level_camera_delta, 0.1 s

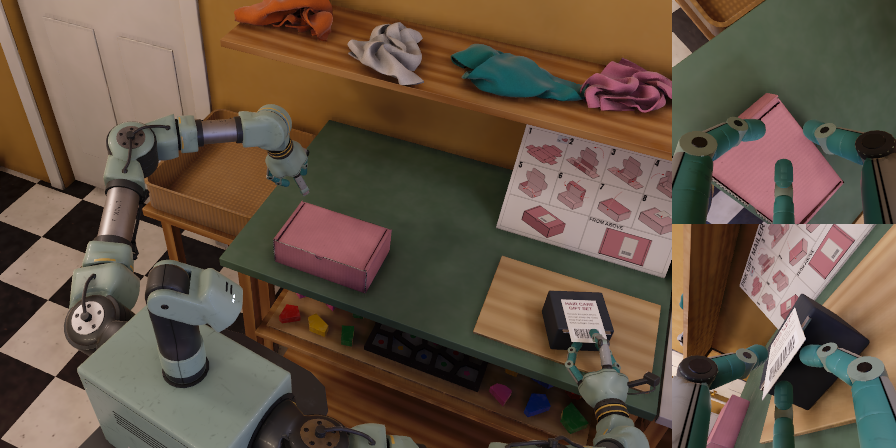R 550 1155 854, 3 0 100, 0 100 0, 34, tips 0 -25 147, 21 12 147, -22 12 147. L -77 1054 1247, 20 91 35, 46 -41 79, 39, tips 0 28 146, 24 -14 147, -24 -14 147. Base. Camera 1237, 1 69 72, 100 -2 0

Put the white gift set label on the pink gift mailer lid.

R500500507500500500501t500500500i500500500m499501500 L500500500t500500500i500500500m500500500 B500500500
